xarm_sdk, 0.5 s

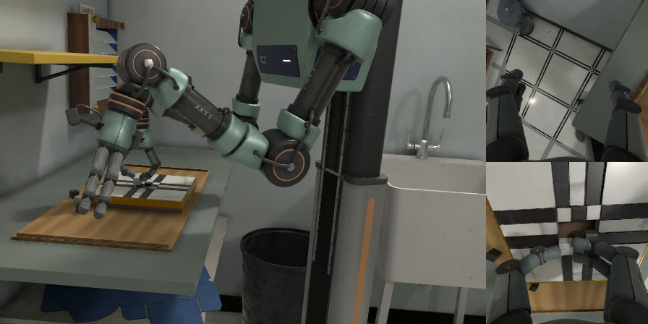R 406 -268 65, 0 0 -100, -92 38 0, 14, tips 0 -17 129, 12 14 131, -12 14 131. L 546 244 175, 36 16 -92, 3 -99 -16, 126, tips 0 75 145, 12 -74 147, -12 -74 147. Base. Camera 562 973 410, -35 -91 -22, -94 34 6
right.set_servo_cartesian([405.9, -267.9, 65.4, 179.9, -0.1, -112.5])
right.set_gripper_position(95)
right.move_thumb(0.0, -17.0, 129.5)
right.move_index(11.5, 14.2, 131.0)
right.move_middle(-11.5, 14.2, 130.8)
left.set_servo_cartesian([545.8, 243.7, 175.0, -170.3, -20.9, -1.8])
left.set_gripper_position(850)
left.move_thumb(0.0, 75.1, 145.4)
left.move_index(11.5, -74.1, 146.5)
left.move_middle(-11.5, -74.1, 146.5)
base.move(0.0, 0.0, 0.0)

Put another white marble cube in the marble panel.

right.set_servo_cartesian([405.5, -269.7, 63.0, 179.9, -0.1, -112.6])
right.set_gripper_position(0)
right.move_thumb(0.0, -11.0, 126.5)
right.move_index(11.5, 8.8, 128.0)
right.move_middle(-11.5, 9.2, 128.8)
left.set_servo_cartesian([545.7, 243.4, 175.1, -170.2, -20.9, -1.8])
base.move(0.0, -0.1, 0.0)
